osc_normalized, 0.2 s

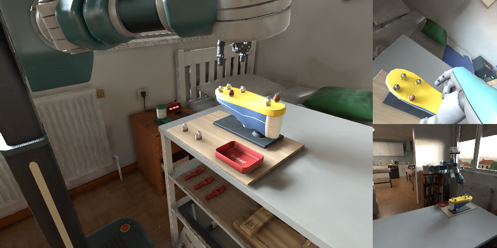R 484 -216 271, 0 1 -100, 99 -11 0, 51, tips 15 2 125, 16 91 126, 6 44 74, -10 40 66, -21 39 60. Base. Camera -50 -673 397, 54 71 -45, 79 -62 -4

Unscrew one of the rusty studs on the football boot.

[0.055, 0.039, -0.185, 0.005, 0.007, -0.228, 0.20, 0.001, 0.049, 0.002, 0.000, -0.047, 0.001, 0.000, 0.000, 0.000, 0.000, 0.000, 0.000, 0.000, 0.000, 0.000, 0.000, 0.000, 0.000]
